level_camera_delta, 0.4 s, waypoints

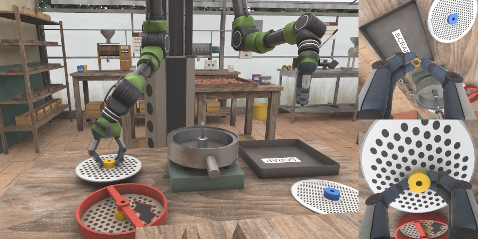R -234 359 810, -1 100 0, 92 0 38, 29, tips 0 -23 144, 12 24 146, -12 23 146. L 396 157 833, 0 100 1, -35 0 -94, 7, tips 0 12 145, 12 -13 146, -12 -12 146. Base. Camera 1189, 0 26 97, 100 0 0

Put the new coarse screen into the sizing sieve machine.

R516359482500472500485t500520492i500482494m500483495 L500500500500500500493t500494498i500506498m500505498 B500500500
